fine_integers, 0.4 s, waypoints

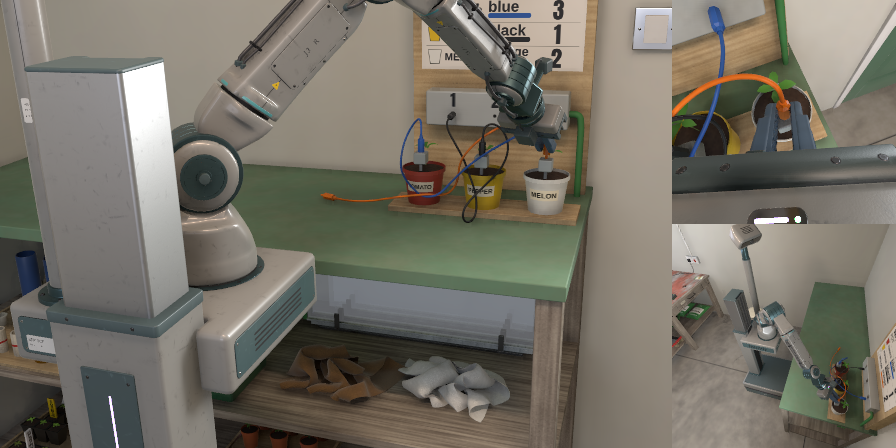R 620 -425 153, 72 -20 -67, -28 -96 -2, 13. Base. Camera -915 -595 540, 88 35 -33, 36 -93 -4
62049,-42516,15309,27511,-4085,12271,1284,0,0,0

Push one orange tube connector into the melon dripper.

62043,-42511,13798,27547,-4102,12247,0,1,0,-3
